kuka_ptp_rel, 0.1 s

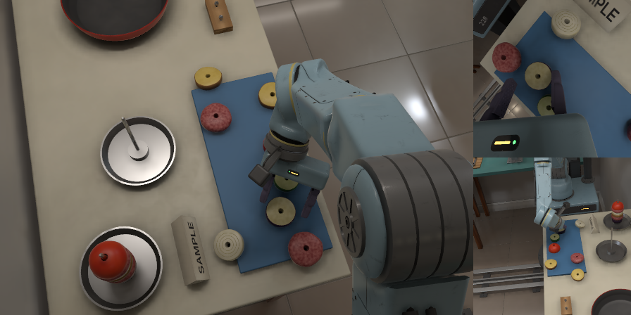R joints 10 40 2 99 -11 93 -9, 485 -4 57, -52 38 -77, 59 81 1, 61. Torso joints 475. Camera 301 118 778, 34 -12 -93, -27 -96 2

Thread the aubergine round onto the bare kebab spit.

PTP_REL {A1 -0.26, A2 0.23, A3 0.24, A4 -0.12, A5 -0.82, A6 0.06, A7 -0.64}
